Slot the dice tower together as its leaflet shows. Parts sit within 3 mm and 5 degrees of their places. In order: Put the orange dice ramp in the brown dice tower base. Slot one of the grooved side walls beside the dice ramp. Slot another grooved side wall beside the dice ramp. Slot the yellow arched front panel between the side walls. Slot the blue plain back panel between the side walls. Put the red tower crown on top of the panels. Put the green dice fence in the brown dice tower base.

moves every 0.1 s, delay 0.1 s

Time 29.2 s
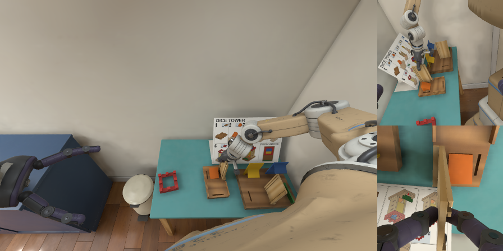C546 R546672350497596529400500492000t500492645i500508646e594571322 L443582285588543519510522403126t500575646i500426647e376568221

R498497499
R498499499
R500501499
R500503498
R500505498
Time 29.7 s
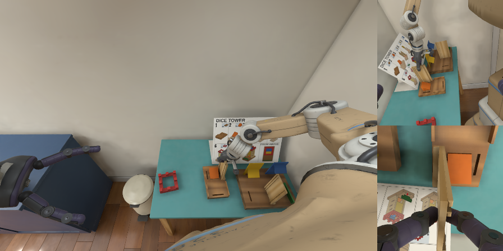C546 R546672350498596529400500492000t500492645i500508646e593571322 L443582285588543519510522403126t500575646i500426647e376568221

R501506498
R503506498
R502505498
R501504498
hold
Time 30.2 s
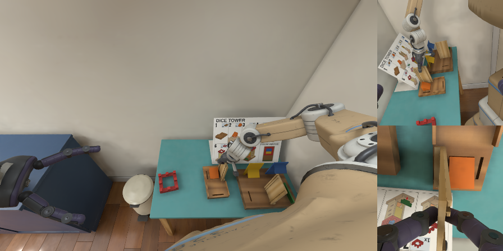C546 R547676350497596529400500492000t500492645i500508646e593573322 L443582285588543519510522403126t500575646i500426647e376568221

R500500499
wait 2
Rt500510496i500484492
R501499499t500503499i500494498
Rt500499500i500501500
R500496499t500497500i500503500
R500482499t500495500i500505500
R500464499499500500500t500485500i500514500
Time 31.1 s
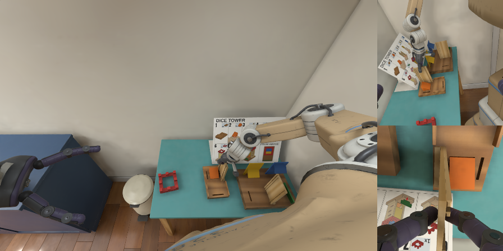C546 R547676350497596529400500492004t500490646i500511646e593573322 L442582285588543519510522403126t500575646i500426647e376568221

R500451499497500500500t500487500e506475508
R499446499496500499500t500491500i500509500e503474510
R500444499495501499500e501474510
R503443498495501499500i500501500
R513447494495501499500
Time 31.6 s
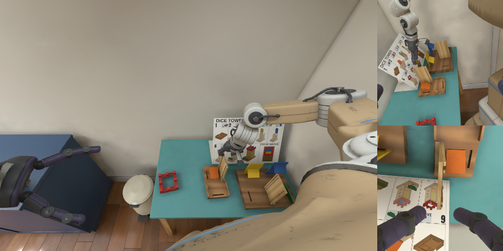C546 R547649350497597524400499492031t500476646i500523646e598558325 L443582285588543519510521403126t500575646i500426647e376568221

R524457488495501499500
R536477481494501499500
R545497476494501499500
R548510474495501499500
R547515474495500499500
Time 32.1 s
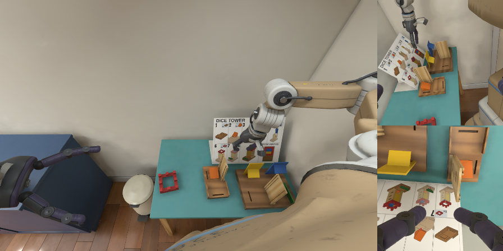C546 R563637341499599516400500494031t500476646i500523646e613547315 L443582285588543519510522403126t500575646i500426647e376568221

R547517475495500499500
R546517476495501500500
R547517474495501500500
R547517474495501500500
R544519476496501500500
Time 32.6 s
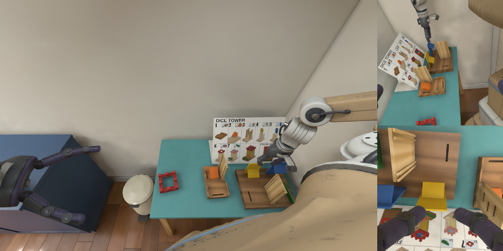C546 R588647328500600506400500495031t500476646i500523646e622538302 L442582285588543519510521403126t500575646i500426647e376568221

R539520478496500500500e505497491
R530520483497500499500
R520520488498500499500
R510512493
R503503497
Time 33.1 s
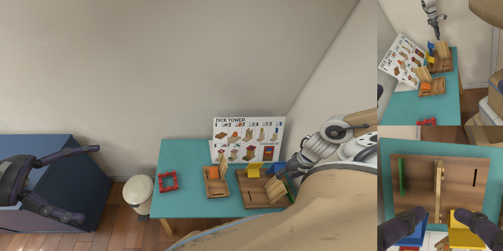C546 R605657320501600500400501495031t500476646i500523646e623538301 L442581285588543519510522403126t500575646i500426647e375567221

R500499498500500500500
hold
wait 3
R499498499
hold
hold
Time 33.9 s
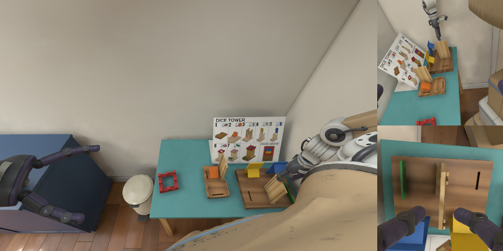C546 R605658320501600500400501495031t500476646i500523646e623538301 L442581285588543519510522403126t500575646i500426647e375567221

hold
R499509498500501500500t500504500i500496500
R498519498
R498522499t500504500i500496500
R499519499t500504500i500496500
R500513498t500504500i500496500
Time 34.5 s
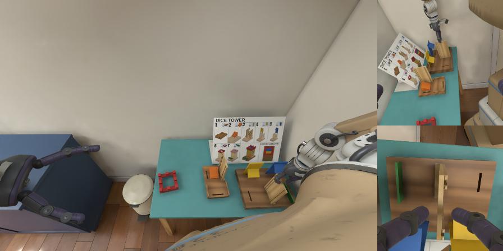C546 R604666320500600500400500496023t500480646i500520646e620545305 L442581285588543519510521403126t500575646i500426647e375567221

R500508498t500504500i500496500
Rt500504500i500496500
Rt500504500i500496500
Rt500504500i500496500
Rt500504500i500495500
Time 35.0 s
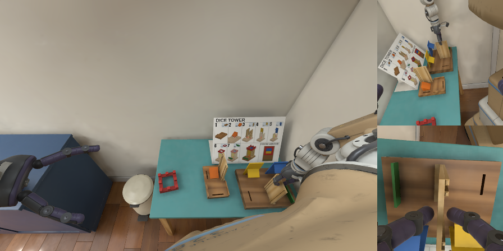C546 R604669320501600500400501496013t500486646i500515646e620547306 L442581285588543519510522403126t500575646i500426647e375567221

R500499498500500501500t500504500i500495500
Rt500504500i500495500
Rt500504500i500495500
R499496499t500503499i500495498
R499486499t500508496i500487494
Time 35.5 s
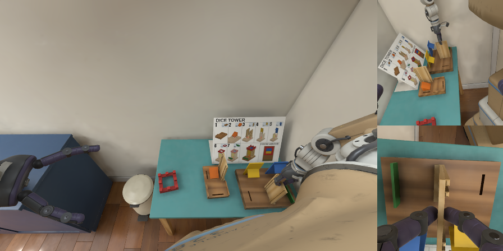C546 R605669320500600500400500496003t500490646i500510647e620546306 L442581285588543519510522403126t500575646i500426647e375567221

R496475500t500513493i500479489
R480472501t500514492i500479488
R464475502500498500500t500515493i500478489
R462483500500487500500t500514493
R469491497500475500500
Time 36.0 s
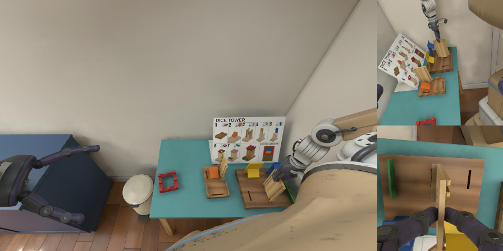C546 R594658321500600500400500493000t500492645i500508646e621542305 L442581285588543519510522403126t500575646i500426647e375567221

R475495496500468500500
R479496496500467500500
R480496495500467500500
R480496495500467500500
R479496495500467499500 L499499498
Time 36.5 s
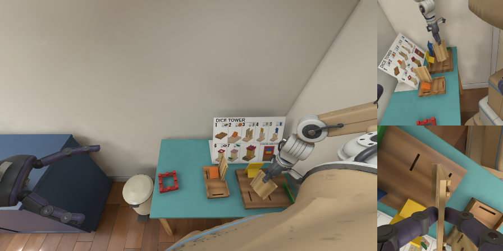C546 R582656319500600500421500438000t500492645i500508646e618546308 L442581285588543519510522403126t500575646i500426647e375567221

R480496496500467500500
R480496497500467500500e490507512
R480496496500467500500
R480495496500467500500
R480496495500467500500
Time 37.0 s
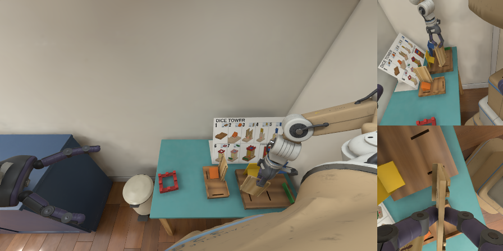C546 R573655318500600500466500406000t500492645i500508646e615550312 L442582285588543519510522403126t500575646i500426647e376568221

R479496496500466500500
R479496496500466499500
R480495497500467500500
R480495497500467500500
R480495498501467500500
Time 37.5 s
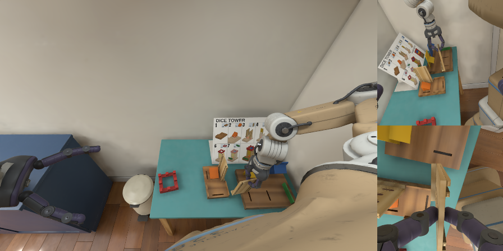C546 R562654316500600499527500404000t500492645i500508646e608555318 L442582285588543519510521403126t500575646i500426647e376568221

R480495500501467500500
R481494501500468500500
R481494501500467500500e478502514
R481494502500466499500e478502515
R481493504500467499500
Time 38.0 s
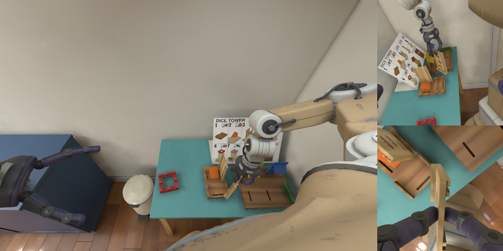C546 R551652317500600500578500437000t500492645i500508646e599558324 L442582285588543519510522403126t500575646i500426647e376568221

R481493505500467500500
R482493506500468500500e481497511
R479491509501468500500e477492514
R475488513500473500500e472484517
R467484522500483500500e465478519
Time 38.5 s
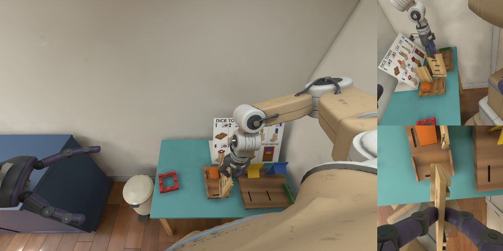C546 R540648321500600500600500498000t500492645i500508646e585556333 L442582285588543519510522403126t500575646i500426647e376568221

R461481529e461477517
R460482533e460480513
R462487535e463486509
R477506534e474500504
R492524532e484513500
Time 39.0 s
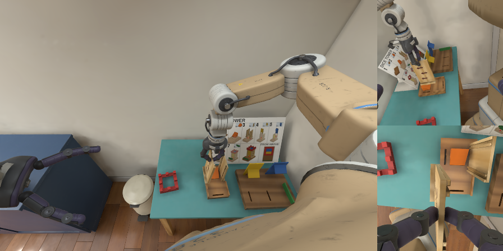C546 R520641338500600500600500508000t500492645i500508646e567548338 L443582285588543519510522403126t500575646i500426647e376568220

R509537524e496522497
R519540515e505524495
R521536509
R517528505
R510520501t500513494i500478488
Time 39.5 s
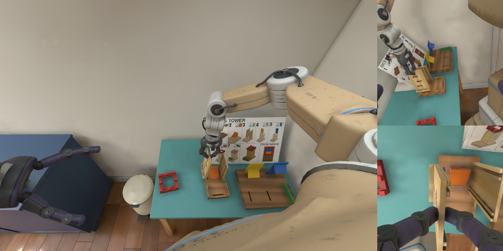C546 R525660348500600499600500508000t500492645i500508646e567558336 L443582285588543519510522403126t500575646i500426647e376568220

R504514499
R501509499
R501506498
R501503498
hold
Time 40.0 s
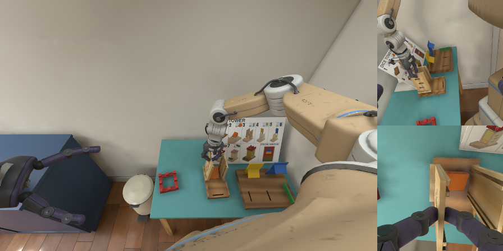C546 R527667349500600500600500508000t500492645i500508646e567561335 L443582285588543519510522403126t500575646i500426647e376568220

R500499499
hold
hold
hold
hold
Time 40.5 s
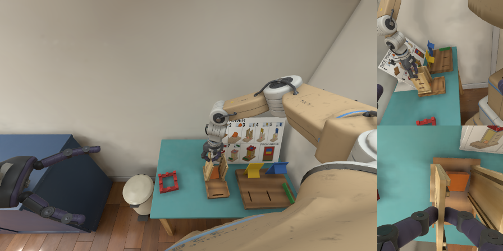C546 R527667349500600500600500508000t500492645i500508646e566562335 L443582285588543519510522403126t500575646i500426647e376568220

hold
R502498499
hold
hold
hold
R502499498
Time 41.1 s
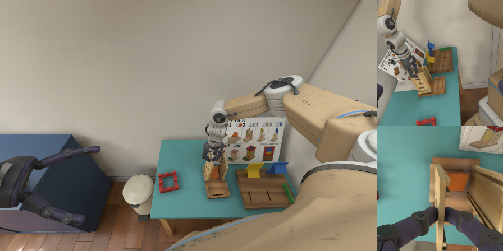C546 R527667349500600500600500508000t500492645i500508646e567562335 L443582285588543519510522403126t500575646i500426647e376568220

R503499498
R504499498
R504499498
hold
hold
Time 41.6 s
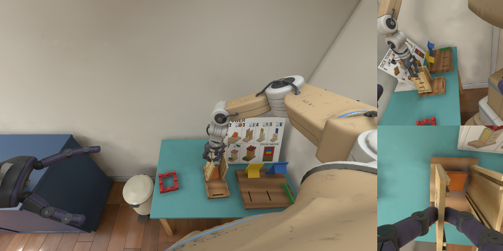C546 R529667349500600500600500508000t500492645i500508646e568562335 L443582285588543519510522403126t500575646i500426647e376568220

R501498499
hold
hold
hold
R500500499
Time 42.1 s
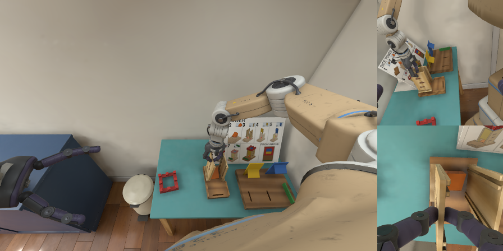C546 R529667349500600500600500508000t500492645i500508646e568562335 L443582285588543519510522403126t500575646i500426647e376568220

R500501499
R500501499
R501502499
R501503499
R499504499
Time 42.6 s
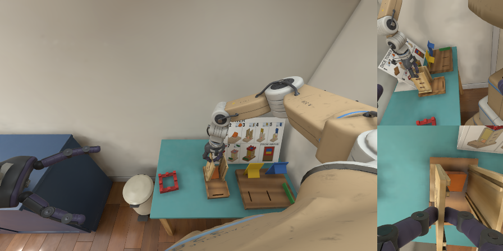C546 R529669349500600500600500508000t500492645i500508646e568562335 L443582285588543519510522403126t500575646i500426647e376568220

R496505499
R493506499
R494505498
R496504498
R498502499
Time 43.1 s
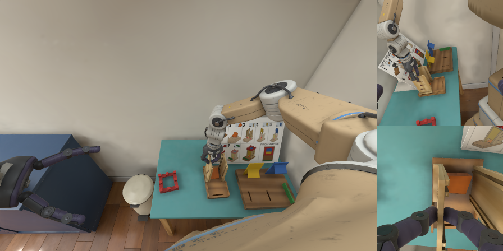C546 R527673349500600500600500508000t500491645i500508646e564565334 L443582285588543519510522403126t500575646i500426647e376568220

hold
hold
hold
R502502498
R502504498
hold
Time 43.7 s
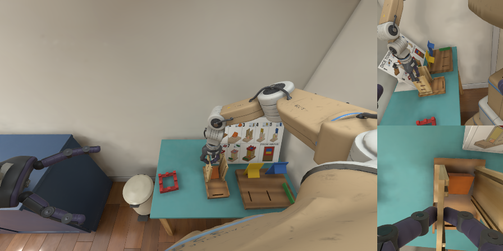C546 R526673349500600500600500508000t500492645i500508646e564566334 L443582285588543519510522403126t500575646i500426647e376568221

R502503498
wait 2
Rt500507497i500489495
R502502498t500501500i500499500
Rt500498500i500502500
R502498498t500496500i500504500
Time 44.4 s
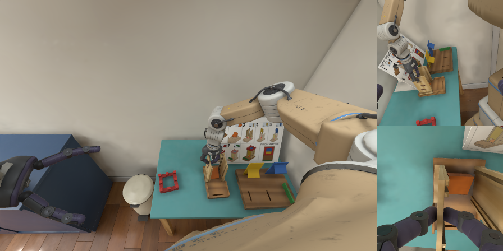C546 R527674349500600500600500508002t500490646i500509646e564566334 L443582285589543519510522403126t500575646i500426647e376568221

R501482498500502500500t500489500i500510500
R501465499500506499500t500486500i500514500
R506455499501517497500t500490500i500511501
R513452499501527495500
R528462498501532494500
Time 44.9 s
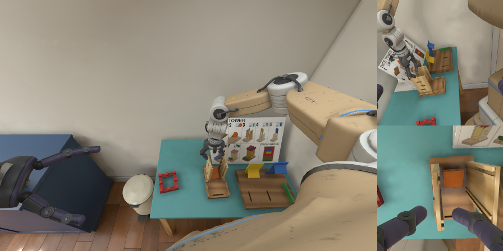C546 R529657349503600501599497485030t500476646i500522646e570557336 L443582285589543519510522403126t500575646i500426647e376568220

R542476498502533493500
R550493499503533493500
R553504499504533494500
R553510498504532494500
R552512498505532494500
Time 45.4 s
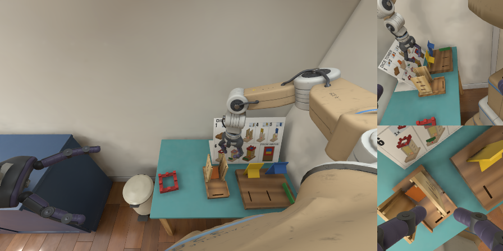C546 R554654349515599501572490431030t500476646i500523647e585555332 L443582285588543519510522403126t500575646i500426647e376568220

R551512498506531494500
R551512498507531494500
R549513498508531495500
R544514498508528495500
R536517498507524496500
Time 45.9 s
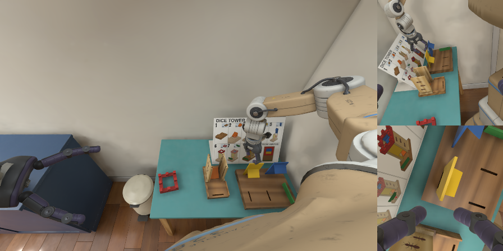C546 R578661349525597502528495404030t500476646i500523647e595557328 L442582285588543519510522403126t500575646i500426647e376568221

R524518498506519497500e498508499
R511511498504511498500
hold
hold
hold
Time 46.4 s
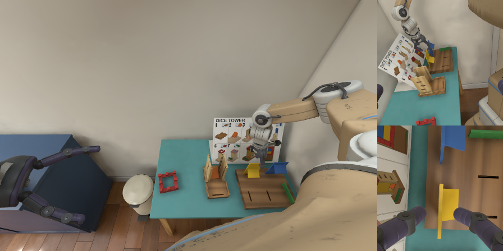C546 R587667348529596502504501400030t500476646i500523647e596559326 L442582285588543519510522403126t500575646i500426647e376568221

hold
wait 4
R498506499t500504500i500495500
R498514499
R499517499t500504500i500495500
R499514499t500504500i500495500
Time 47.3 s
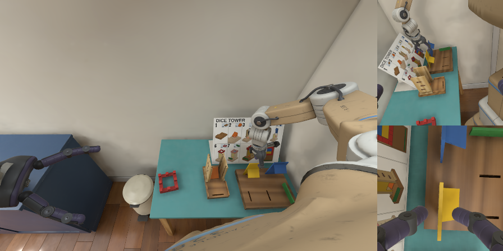C546 R587672349529596502505501400023t500480646i500519647e593563326 L442582285588543519510522403126t500575646i500426647e376568221

R499510498t500504500i500495500
R500505498t500504500i500495500
Rt500504500i500495500
Rt500504500i500495500
Rt500504500i500495500
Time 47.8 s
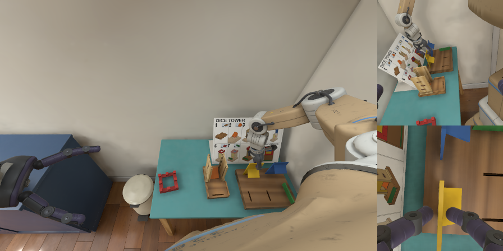C546 R587676348529596502505501400011t500485646i500513647e592565326 L442582285588543519510522403126t500575646i500426647e376568221

Rt500504500i500495500
Rt500504500i500495500
R500497499t500504500i500495500
R500486499t500502499i500495498
R500473499501502500500t500507496i500487493
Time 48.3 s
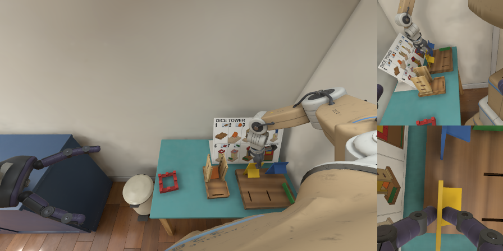C546 R587675349529596502505501400002t500490646i500508648e593564326 L442582285588543519510521403126t500575646i500426647e376568221

R500465498503510502500t500513493i500479488
R500463499505519504500t500515493i500479488
R501465499506526505500
R501467498506531506500
R500467498506532507500
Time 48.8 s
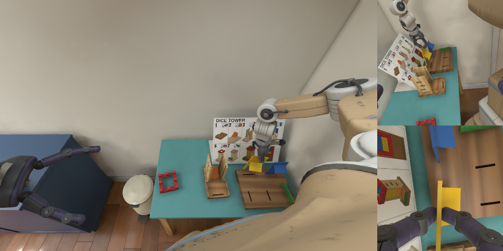C546 R587660349525597503480508402000t500491645i500506646e601555323 L442582285588543519510522403126t500575646i500426647e376568221

R500467499506532507500
R500468499505532507500
R500468498504533507500
R497469498503533507500
R494468498502533507500
